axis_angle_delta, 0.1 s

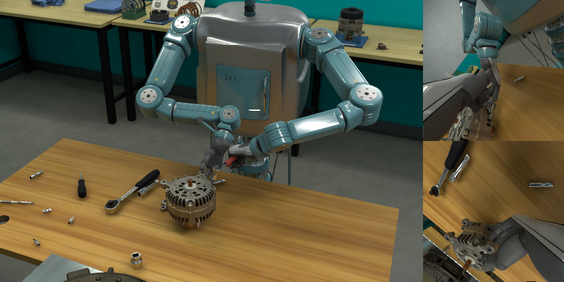R 489 -5 128, 100 -1 0, 0 1 -100, 34, tips 15 22 124, 21 71 126, 4 71 125. L 452 89 124, 7 -19 -98, 28 94 -16, 0, tips 54 -100 78, 23 -43 56, 5 -40 54. Base. Camera 1671 512 958, -81 -33 -48, -38 93 -1

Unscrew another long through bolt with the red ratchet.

right position: 0.0 0.0 0.0; gripper: 2.5; thumb: 0.0 0.3 0.1; index: 0.0 -0.6 0.0; middle: 0.0 -0.5 0.0
left position: 0.0 0.0 0.0; rotation: -0.13 -0.99 -0.01 0.1; thumb: 0.0 0.0 0.0; index: 0.0 -0.4 -0.1; middle: 0.0 -0.5 -0.2
